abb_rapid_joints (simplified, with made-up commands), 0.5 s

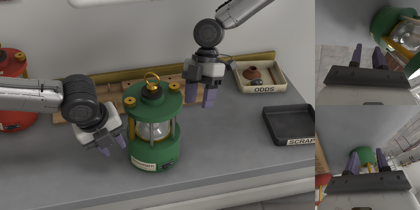R joints 47 33 -116 94 77 -46 -62, 226 -135 92, -43 22 -88, -77 -60 22, 44. L joints 4 42 -88 114 -4 -53 -80, 108 105 106, 15 -32 -93, 12 -93 34, 30. Torso joints 646. Base. Camera -558 140 786, 74 -16 -65, -21 -98 0
T_ROB_R: MoveAbsJ [47.1,33.1,-115.5,93.8,76.9,-45.5,-62.4], v10, fine, tool0;
T_ROB_R: g_MoveTo 43.8;
T_ROB_L: MoveAbsJ [4.1,41.9,-88.1,113.9,-3.7,-53.0,-80.2], v10, fine, tool0;
T_ROB_L: g_MoveTo 30.0;
Set_torso [646.0];
Set_base [0.0,0.0,0.0];

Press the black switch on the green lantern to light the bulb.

T_ROB_R: MoveAbsJ [25.3,43.7,-102.8,106.8,26.5,-47.9,-1.6], v200, fine, tool0;
T_ROB_L: MoveAbsJ [25.4,42.0,-92.0,102.8,59.3,-43.1,-91.6], v200, fine, tool0;
